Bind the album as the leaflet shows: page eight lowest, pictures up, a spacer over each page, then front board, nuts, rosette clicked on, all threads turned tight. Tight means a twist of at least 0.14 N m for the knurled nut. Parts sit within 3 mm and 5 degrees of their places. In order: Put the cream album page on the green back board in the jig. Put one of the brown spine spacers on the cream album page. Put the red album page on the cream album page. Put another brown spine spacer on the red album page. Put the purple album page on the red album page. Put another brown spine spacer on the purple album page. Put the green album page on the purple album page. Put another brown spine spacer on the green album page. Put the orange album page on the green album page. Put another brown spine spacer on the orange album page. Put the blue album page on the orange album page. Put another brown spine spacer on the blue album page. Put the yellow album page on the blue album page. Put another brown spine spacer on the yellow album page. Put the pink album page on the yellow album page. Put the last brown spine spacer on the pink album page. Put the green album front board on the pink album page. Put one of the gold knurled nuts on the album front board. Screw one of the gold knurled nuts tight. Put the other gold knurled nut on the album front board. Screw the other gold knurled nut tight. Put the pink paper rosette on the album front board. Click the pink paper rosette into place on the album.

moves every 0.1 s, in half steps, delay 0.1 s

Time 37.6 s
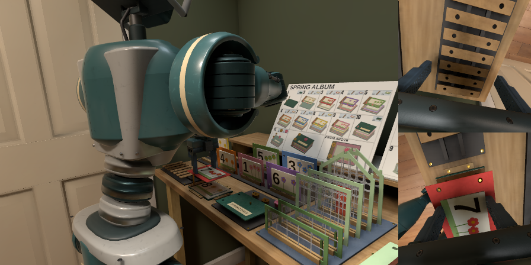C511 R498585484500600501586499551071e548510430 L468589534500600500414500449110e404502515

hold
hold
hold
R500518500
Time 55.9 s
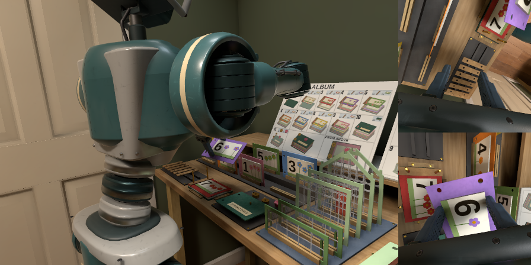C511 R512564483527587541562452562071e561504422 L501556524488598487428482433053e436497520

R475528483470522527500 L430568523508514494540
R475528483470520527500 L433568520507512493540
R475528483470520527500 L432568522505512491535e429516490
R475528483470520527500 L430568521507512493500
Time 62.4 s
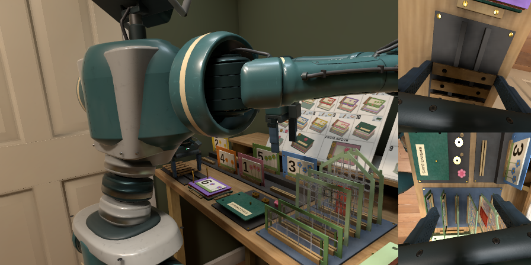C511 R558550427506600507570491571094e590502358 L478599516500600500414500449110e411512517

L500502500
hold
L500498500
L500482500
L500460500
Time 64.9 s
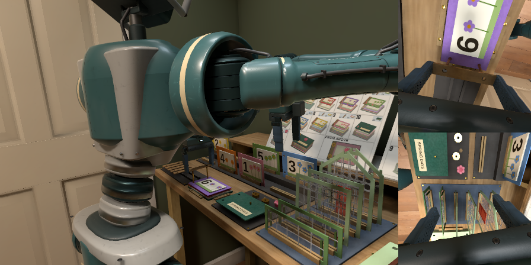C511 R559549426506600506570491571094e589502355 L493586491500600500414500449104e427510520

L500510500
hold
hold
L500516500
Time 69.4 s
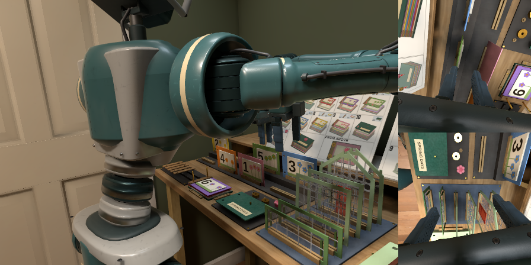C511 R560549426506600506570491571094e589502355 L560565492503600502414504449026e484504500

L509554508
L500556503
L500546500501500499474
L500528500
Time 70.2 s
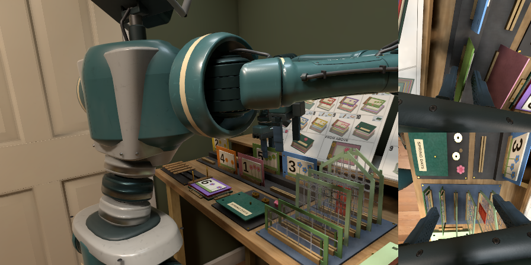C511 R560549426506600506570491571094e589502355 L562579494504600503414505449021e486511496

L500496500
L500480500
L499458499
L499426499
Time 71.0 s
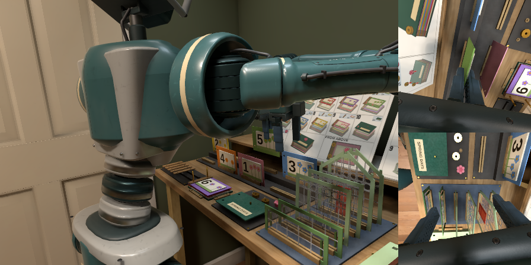C511 R560549426506600506570491571094e589502355 L562558494504600502414505449005e485502498

R478500531512496492500 L470464494488484511500
R466502550521492486500 L461486492485478514500
R455502565526490483500 L454494488482476516500
R447502574529488480500 L451498488481476518500
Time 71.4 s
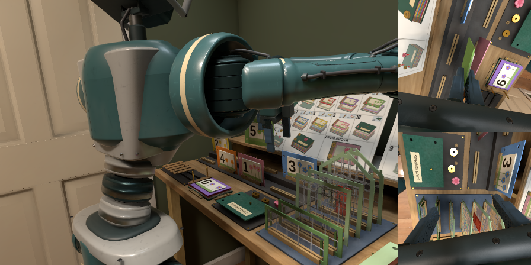C511 R554549434513597518565478573094e590502361 L555551493496600493422492438005e483498500

R443500578530488479500 L453498490481476518500
R442500579532488480500e485500589 L454498491482474516500
R443498578533486478500 L454498488481474515500
R443498578533486478500 L454498488481476515500
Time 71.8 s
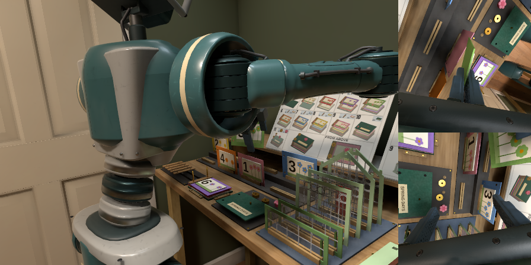C511 R542549451526588541553452570094e587503380 L545550490486596477437474427005e478500504

R442498577532486480500 L454496488481476518500
R442496577532488480500 L457496491482476516500
R442496577533488478500 L460496491484478515500
R443496575532488480500 L467496492486482512500
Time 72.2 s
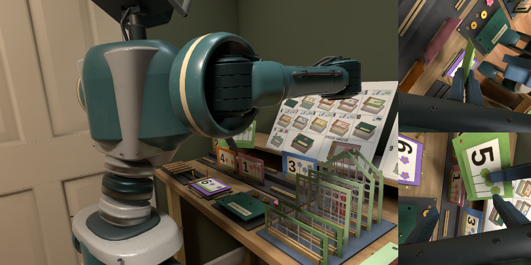C511 R529549468533570563537429560094e580505399 L535550488481590461456457421005e472502509

R447496568527488482500 L478498494490488508500
R459496552522490485500e459496549 L490498496496494504500
R474498535515492489500e471482533
R487498518510496495500 L500500500
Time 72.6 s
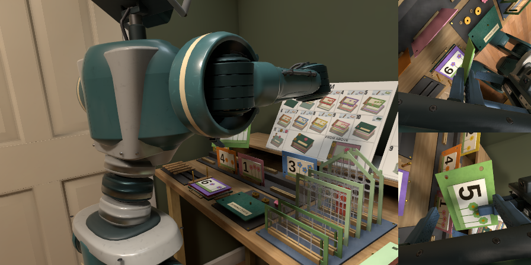C511 R518548482536552577522415547094e569506414 L531549487480587455464450421005e467504511

hold
R500500500500500500500
hold
R500500503
R505504512
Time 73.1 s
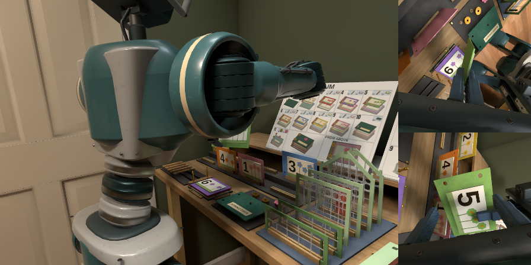C511 R517548483536550579521413545094e567505416 L531549487479587455464450421005e467504511

R511508523
R511510523501502499500
R508510521
R505510515501500501500
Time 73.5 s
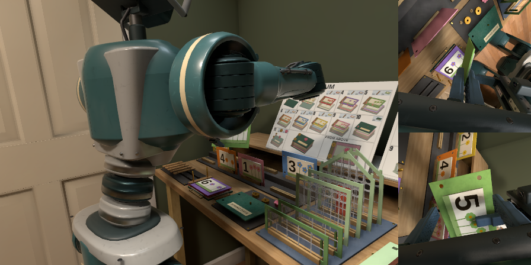C511 R519549487537549579521413545094e567505416 L531549487479587455464450421005e467504511

R505508510501498501460
R505504507500500500460
R502502504500500500460
R499500501500500500460
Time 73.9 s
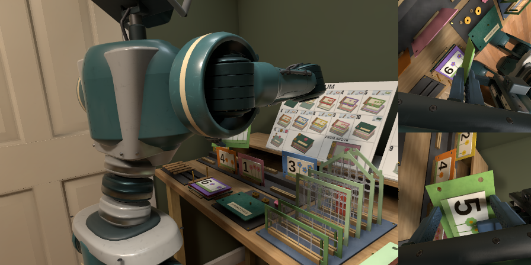C511 R520551490536549579521413544080e567506416 L531549487479587455464450421005e467504511

R500500500500500500460
R500500500500500500490
R500500500500500500490
R500500500500500500490
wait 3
L500500500499500501521
L500498500
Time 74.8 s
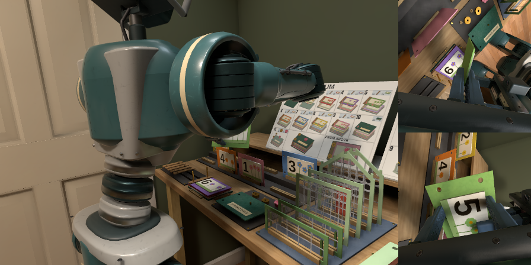C511 R520551490536549579521413544071e567506416 L531549487479587455464450421005e467504511

L500498500500500500500
L501496501
L505484510
L507466519
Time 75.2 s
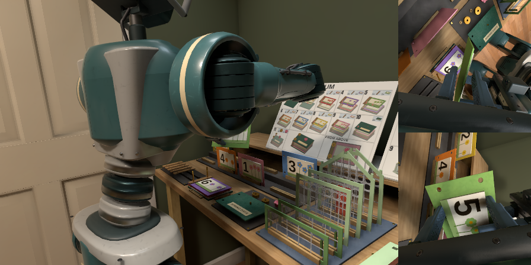C511 R520551490536549579521413544071e567506416 L531549487479587455464450421026e468504511

L509448532501502499500
R500502500499500501500 L502446545503506497500e505456494
R497506497495504506500 L476476559510514492500e478460510
R493514493488508511500 L448512572518520489500e445482526
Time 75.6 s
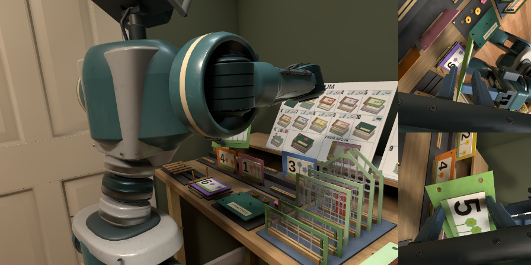C511 R520551490536549579521413545071e567506416 L532539494479587456462451421026e469498510

R484522491480514517500 L433530577519524488500e429496531
R482528487474518523500 L432534579519526488500
R481530483470520527500 L432538573518526486500
R478532483469520526500 L433542566516524488540
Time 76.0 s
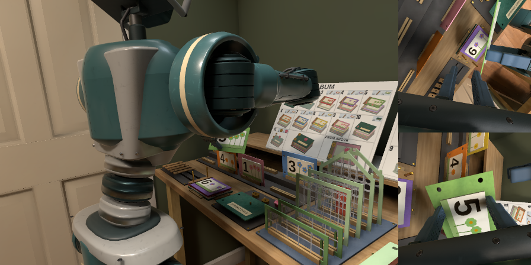C511 R517556488536564568536424553071e565509418 L519544510481594472445466424026e456495516

R478532483469520526500 L432548557516522488540
R478532483470522527500 L432552549515520489540
R476532481469522529500 L431558538511516491540
R475530483467520527500 L431566529508514491540
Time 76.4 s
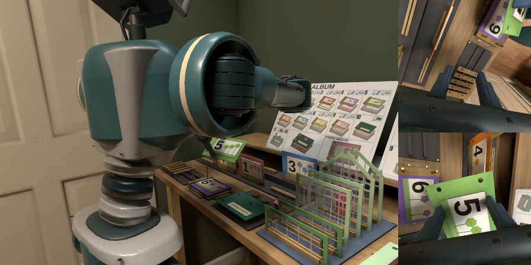C511 R513563484530584545559447561071e561515420 L504554523487598486430481432046e437499520

R475528483469520526500 L429570525508514491540
R474528482470522527500 L429570522507514493540
R474528482470522527500 L429572522507512493537
R475528483470520527500 L429572522505512491500
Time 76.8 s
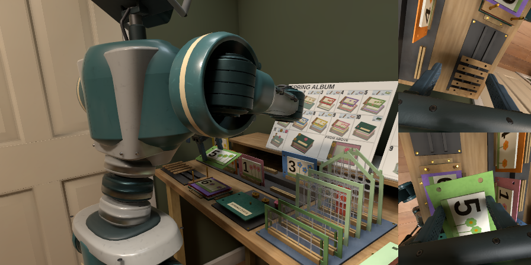C511 R507569480515597519577476559071e557521422 L488569528492599493421490439082e420505519

R477532493477514520500 L432568519505514491500
R482536502486510512500 L436564517507512493500
R486538509 L448552515505508494500
R489536515499500501500 L465536512504506496500
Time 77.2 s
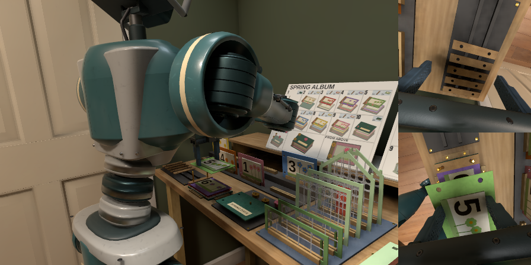C511 R502576478501600501586499552071e553527423 L473584533498600498416497447110e405509515

R495522509 L483518507
L494506500
R501500501 L500500500500500500500
hold
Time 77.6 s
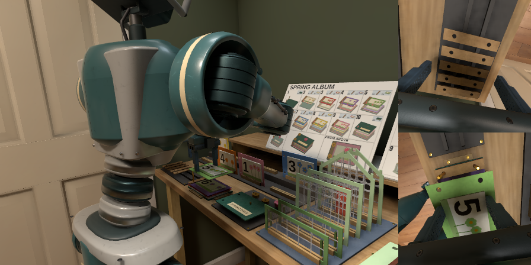C511 R500581480500600500586500552071e550529424 L468589534500600500414500449110e401509514

R499500501
R495504509
R492508517
R491508516501500501500
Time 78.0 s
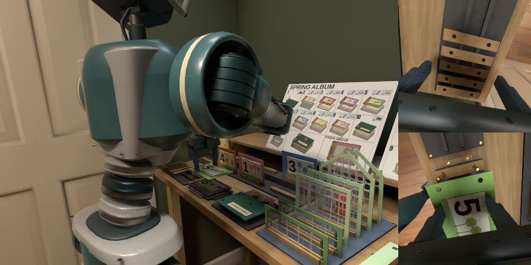C511 R500582481500600500586500552071e549529424 L468589534500600500414500449110e401509514

R492506512
R497506506
R499510501
R500514500
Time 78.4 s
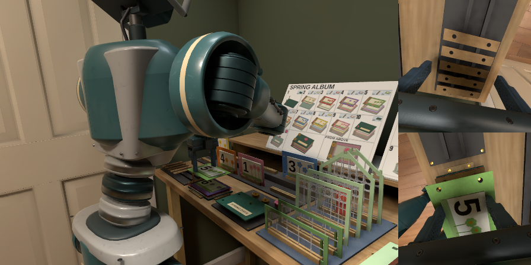C511 R499583484500600501586500552071e547529425 L468589534500600500414500449110e401509514

R500514500
R500510500
hold
hold
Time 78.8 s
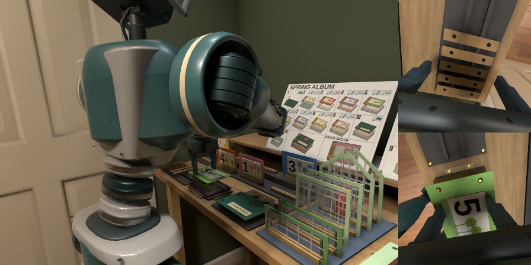C511 R499586484500600501586500552071e547530425 L469589534500600500414500449110e401509514

hold
R500516500
R500530500
R500536500
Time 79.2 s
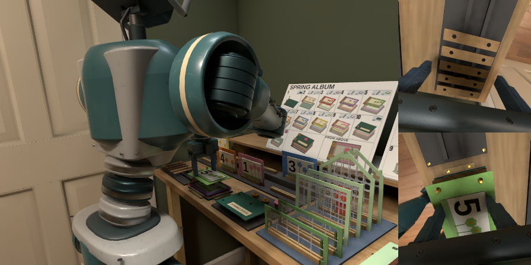C511 R499588484500600500586500552071e546531425 L469589534500600500414500449110e401509514

R500532500
R500526500
R500518500
R500510500
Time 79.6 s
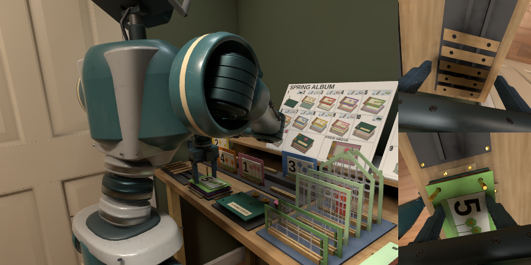C511 R499595484500600501586500552071e545534424 L469589534500600500414500449110e401509514

R500504500499500499515
R500500500
hold
hold
